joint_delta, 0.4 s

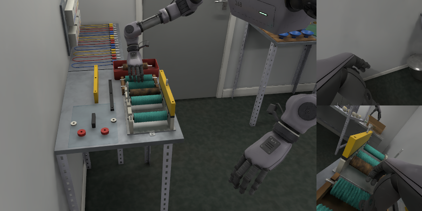R joints -12 52 78 102 -73 -94, 293 -471 76, -3 16 -99, 34 93 14, 44, tips 15 17 125, 23 76 126, 5 77 125, -13 77 121, -34 77 109. L joints -39 62 133 17 -51 51, 355 388 235, 0 0 -100, -100 0 0, 96, tips 15 12 123, 26 -105 124, 5 -106 125, -16 -106 122, -40 -102 103. Torso joints 668. Base. Camera 840 729 836, -39 -71 -58, -88 47 2

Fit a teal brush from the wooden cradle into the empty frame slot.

R512486482488491491499t499499500i500500500m500499500r500500500l499500500 L500501500500501501500 B500500500
